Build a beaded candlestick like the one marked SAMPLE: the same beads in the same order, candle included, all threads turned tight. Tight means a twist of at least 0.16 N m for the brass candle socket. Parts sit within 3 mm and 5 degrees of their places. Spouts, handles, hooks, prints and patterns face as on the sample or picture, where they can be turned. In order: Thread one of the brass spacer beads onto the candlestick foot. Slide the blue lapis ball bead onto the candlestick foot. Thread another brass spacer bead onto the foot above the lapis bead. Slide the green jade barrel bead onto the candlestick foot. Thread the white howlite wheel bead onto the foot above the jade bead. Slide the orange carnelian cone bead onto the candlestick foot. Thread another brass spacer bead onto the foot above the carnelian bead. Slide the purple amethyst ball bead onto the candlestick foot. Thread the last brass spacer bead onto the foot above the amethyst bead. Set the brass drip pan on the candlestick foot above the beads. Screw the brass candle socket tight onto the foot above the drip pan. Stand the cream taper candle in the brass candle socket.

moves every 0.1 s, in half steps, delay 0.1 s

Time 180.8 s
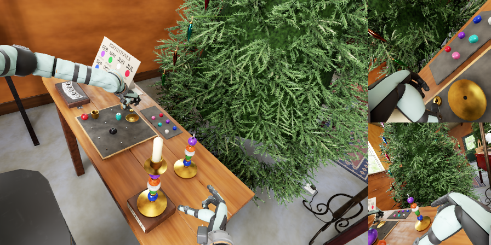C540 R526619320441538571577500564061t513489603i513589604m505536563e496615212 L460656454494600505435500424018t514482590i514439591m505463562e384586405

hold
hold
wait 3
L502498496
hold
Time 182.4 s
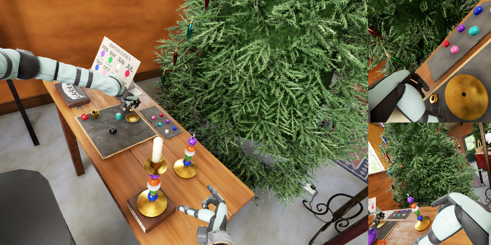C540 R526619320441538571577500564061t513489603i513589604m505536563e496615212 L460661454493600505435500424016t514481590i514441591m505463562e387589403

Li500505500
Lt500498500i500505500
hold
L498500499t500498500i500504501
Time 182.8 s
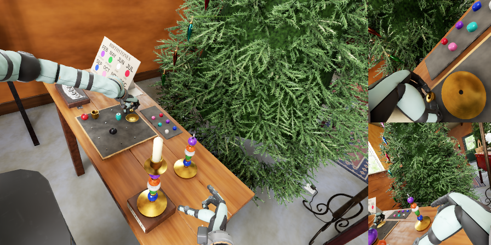C540 R526619320441538571577500564061t513489603i513589604m505536563e496615212 L460663454493600506435500424009t514477591i515446591m505463562e387590403

Li500500501
Lt500500499i500501500
Lt501497498i501503498m500500497
hold
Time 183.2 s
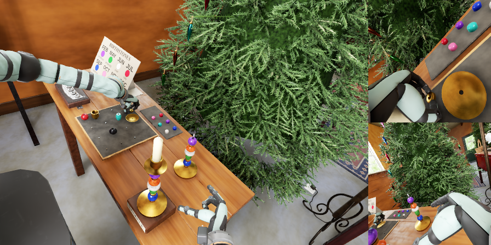C540 R526619320441538571577500564061t513489603i513589604m505536563e496615213 L460663454493600506435500424009t514476590i515448591m505463562e387590403

Lt501496499i501504499m500500497
L499488497m500500497e500490506
L500476496
L510462487t500496499i500504499m500500497
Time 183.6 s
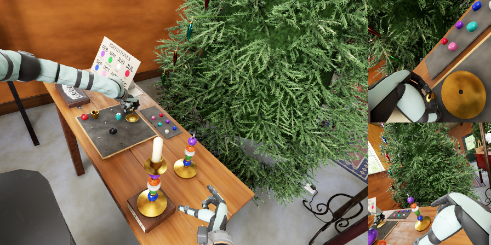C540 R526619320441538571577500564061t513489603i513589604m505536563e496615212 L460662454493600506435500424007t515475590i516448591m505463558e386588404

L522452474500504500500i500505499
L538450455500506500500
L552454439500508500500m500500498
L558456429500510500500
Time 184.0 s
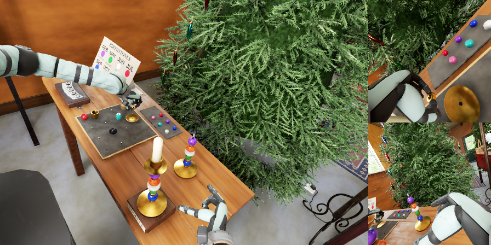C540 R526618320441538571577500564061t513489603i513589604m505536563e496615212 L466653447493600506433500426007t514475590i515449592m505463556e387585405

L562456426500510500500
L561456428500510500500t501495498m500499498
L561456428500510500500e542492498
L561456428500510500500e547490496
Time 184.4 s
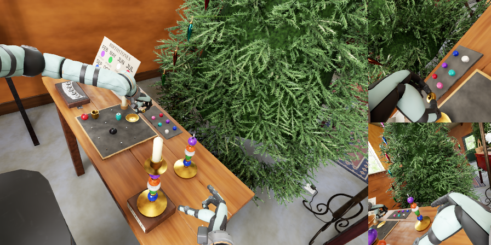C540 R526619320441538571577500564061t513489603i513589604m505536563e496615212 L480644432494600507427500431007t514475591i515449592m505463553e394584405

L561456428500510500500e551492493
L561454428498510499500
L561456428498510499500
L561456428500510500500
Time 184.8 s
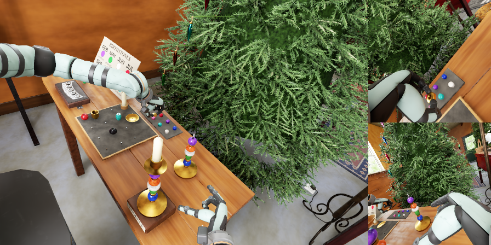C540 R526619320441538571577500564061t513489603i513589604m505536563e496615212 L492636418494600507423500436007t515475590i515449592m505462553e402583404

L561456428500510500500
L558456429500510500500
L558456429500510500500
L560456430500510500500
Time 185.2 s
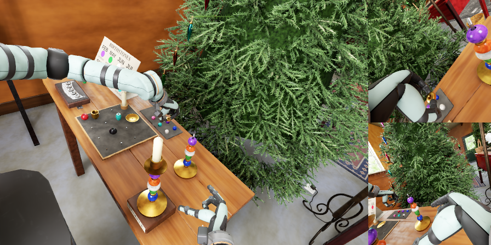C540 R527619320441538571577500564061t513489603i513589604m505536563e496615212 L506626402495600507418500442007t515475590i515449592m505462553e415581400

L558456429498510499500
L551460437499508497500
L542466448501508498500
L528476464e535480480
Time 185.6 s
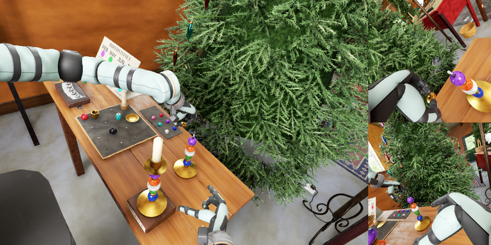C540 R527619320441538571577500564061t513489603i513589604m505536563e496615212 L520617386495600508414500449007t515475590i515449592m505462553e431577391

L516484478500504500500
L506490492
hold
Lt500496499i501505497
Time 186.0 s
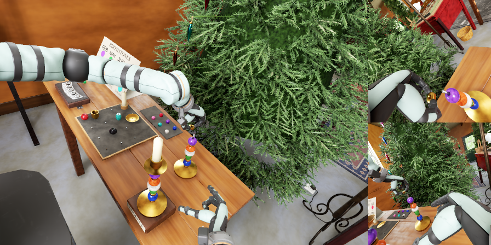C540 R527619320441538571577500564061t513489603i513589604m505536563e496615212 L524614382495600508413500451007t515475590i515449592m505462553e434575390

hold
hold
hold
L496498500
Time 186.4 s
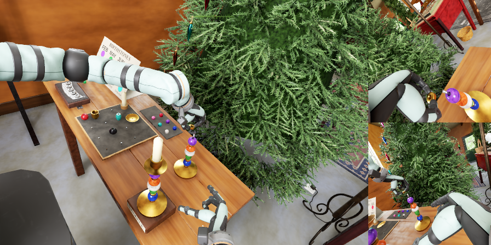C540 R527619320441538571577500564061t513489603i513589604m505536563e496615212 L524614382495600508413500451007t515476591i515449591m505462553e434575390

L495498502
hold
hold
hold
L502498490
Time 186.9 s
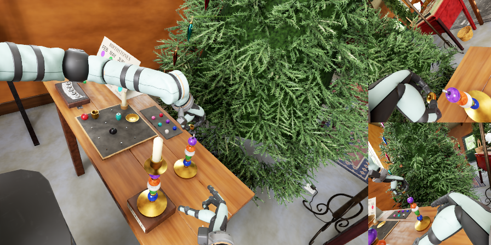C540 R527619320441538571577500564061t513489603i513589604m505536563e496615212 L524615382495600508413500451008t514476591i515449591m505462553e434575390

L506498481
L508498477498498499500
L509498478
L505500487
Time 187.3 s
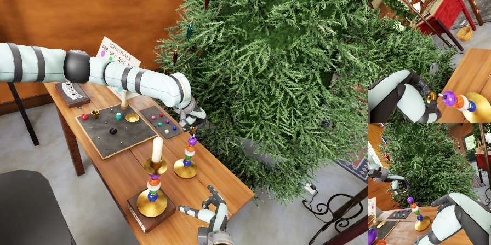C540 R527619320441538571577500564061t513489603i513589604m505536563e496615212 L526615378495600507413500450008t514476591i515449591m505462553e437575387

L500502496
L496502498
L496502500
L496504500
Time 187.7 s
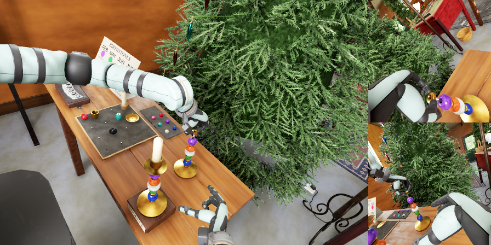C540 R527619320441538571577500564061t513489603i513589604m505536563e496615212 L527616377495600507413500450008t514476591i515449591m505462553e437576387

L497506501
L498506499
L496504498
L496500500
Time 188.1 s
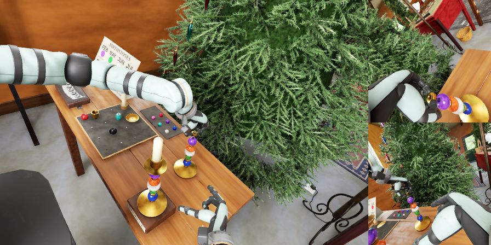C540 R527619320441538571577500564061t513489603i513589604m505536563e496615212 L527618377495600507413500450008t514476591i515449591m505462553e437577386

hold
hold
L497502501
L497506501
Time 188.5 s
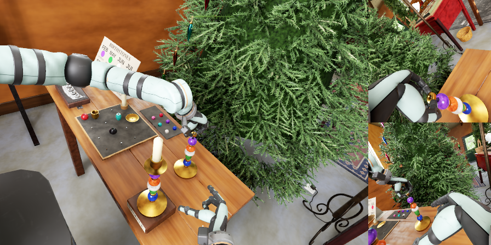C540 R527619320441538571577500564061t513489603i513589604m505536563e496615212 L527618377495600507413500450008t514476591i515449591m505462553e437577386

L496508500
L496508498t500497498i501504498
L498508499t500499500i500501500
L497508501t500501500i500499500
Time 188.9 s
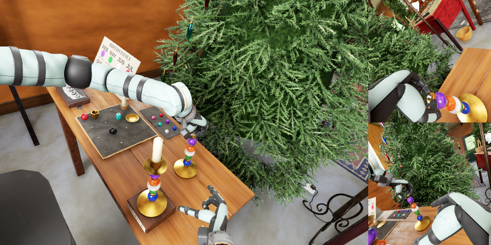C540 R527619320441538571577500564061t513489603i513589604m505536563e496615212 L527621377495600507413499450008t514475591i515449591m505462553e437578386

L496502500t500502500
L496496500t500501500
L493492506
L490486513t499504500i499496500
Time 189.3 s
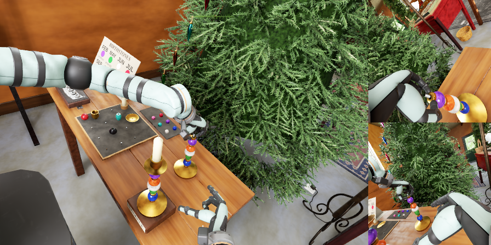C540 R527619320441538571577500564061t513489603i513589604m505536563e496615212 L526621378496600507413500450010t514477591i515448591m505462553e436578386

L483478525t499509500i499489500m500501504
L478474532t497510500i498486500m500502506
L479478528502500501500t499508500m500501507
L486484518m500500505
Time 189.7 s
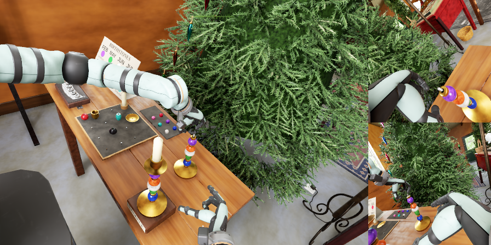C540 R527619320441538571577500564061t513489603i513589604m505536563e496615212 L523618383496600507413500450024t512486591i513436592m505464557e433577389

L494490508m500499504
L497494503
hold
hold
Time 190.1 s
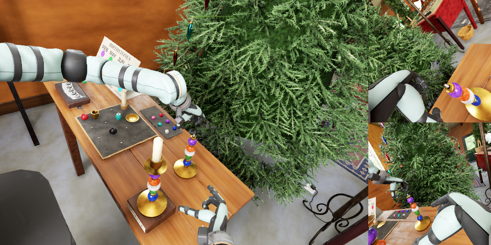C540 R527619320441538571577500564061t513489603i513589604m505536563e496615212 L522616385495600508413500450029t513489591i513433591m505463562e432576391

hold
Lt501501502i500497504
Lt501506509i499491510
Lt502514512i500483512
Lt499519509i500483507
Lt500515504i501490502
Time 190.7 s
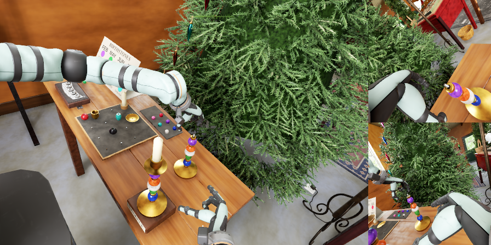C540 R527619320441538571577500564061t513489603i513589604m505536563e496615212 L522616385495600508413500450051t514503603i512415604m505463562e432576391

Lt499508500i501496500
hold
hold
L491500505499498497500t499494501i500503501
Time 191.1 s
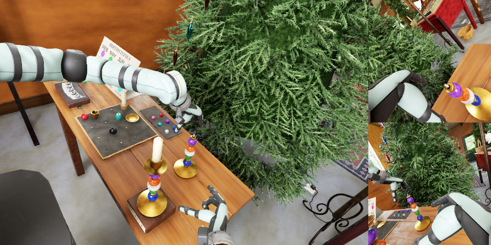C540 R527619320441538571577500564061t513489603i513589604m505536563e496615212 L522616385495600508413500450061t513510603i513411604m505463562e432576391

L484504513498494495500t499491501i499505501
L471512522495490491500
L458520532493484486500i500506501
L445526544490478483500t500497500i500505501
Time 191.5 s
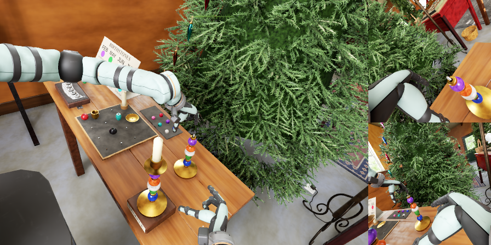C540 R527619320441538571577500564061t513489603i513589604m505536563e496615212 L518619388500600505416503445050t513502604i512416605m505463562e428578393

L438530550489476480500t500501500i500503500
L437532551487474479500t500501500
L436534553487474479500e420526520
L434534553489474480500e419522516
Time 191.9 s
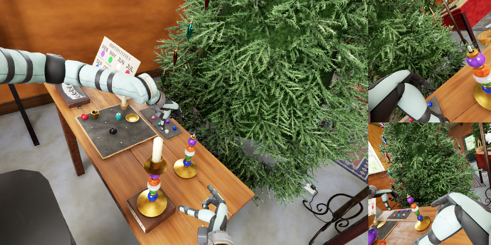C540 R526619320441538571577500564061t513489603i513589604m505536563e496615212 L504627400517598497431509428048t513502604i512420605m505463562e407587400

L435534551489474480500
L437534551487474479500
L437534551489474480500
L437534551489474480500
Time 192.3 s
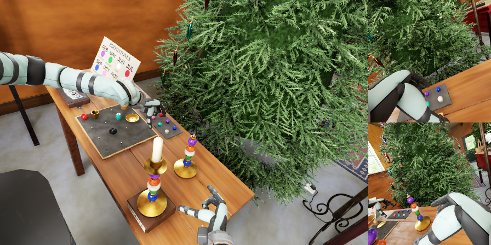C540 R526619320441538571577500564061t513489603i513589604m505536563e496615212 L491635411533594493448512415048t513502604i512420605m505463562e390593401

L435534551489474480500
L436534549489474480500e437516491
L438534550487474479500
L438534550489474480500
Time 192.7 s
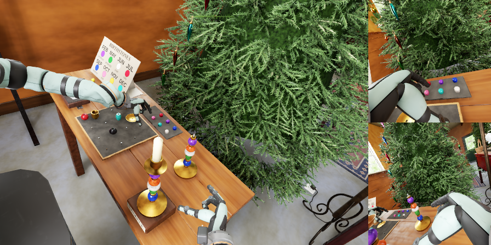C540 R526619320441538571577500564061t513489603i513589604m505536563e496615213 L479642421547588492465510407048t513502604i512420605m505463562e378595400

L438534550489474480500
L438534550489474480500
L438534548489474480500
L446530540491476481500e468516478
